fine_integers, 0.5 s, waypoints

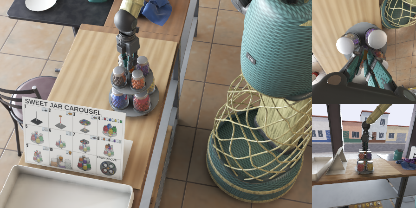R 644 -239 1064, 1 1 -100, -31 95 0, 12. Base. Camera 1120 879 2388, -28 -53 -80, -87 50 -3
64351,-23867,106388,-4927,30928,94,1239,0,0,0

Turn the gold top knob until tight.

64307,-23847,106305,-19863,24255,5,1240,9,5,-1
